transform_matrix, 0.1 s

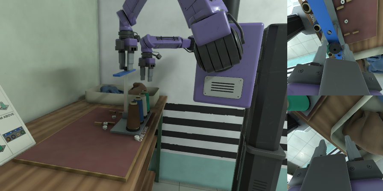R 454 -239 186, 0 0 -100, 91 -41 0, 50. L 450 25 273, 0 1 -100, 94 -34 0, 40. Base. Camera 62 762 341, 37 -90 -23, -92 -38 3
right matrix: 0.407 0.913 0.000 0.454 0.913 -0.407 0.004 -0.239 0.003 -0.002 -1.000 0.186; gripper: 0.050
left matrix: 0.338 0.941 -0.003 0.450 0.941 -0.338 0.005 0.025 0.004 -0.004 -1.000 0.273; gripper: 0.040
base: 0.000 0.000 0.000

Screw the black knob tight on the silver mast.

right matrix: 0.407 0.913 0.000 0.454 0.913 -0.407 0.003 -0.239 0.003 -0.002 -1.000 0.186
left matrix: 0.338 0.941 -0.004 0.450 0.941 -0.338 0.004 0.025 0.002 -0.005 -1.000 0.273; gripper: 0.000
